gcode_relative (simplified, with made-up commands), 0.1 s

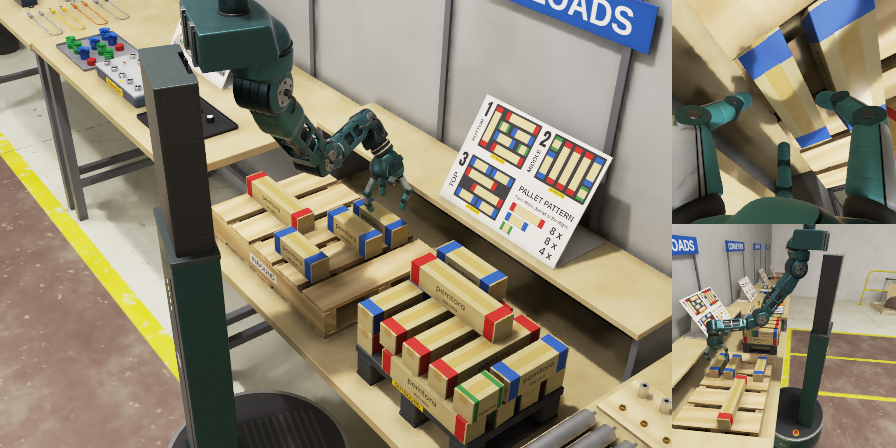R 479 267 200, 0 0 -100, -73 69 0, 84, tips 0 -50 152, 44 25 153, -44 25 152. Base. Camera -315 -1627 1520, 27 78 -56, 95 -33 -1

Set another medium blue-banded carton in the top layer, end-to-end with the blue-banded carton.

G91 G1 X0.1 Y1.8 Z-2.4 A0.0 B0.0 C0.0 S83.9
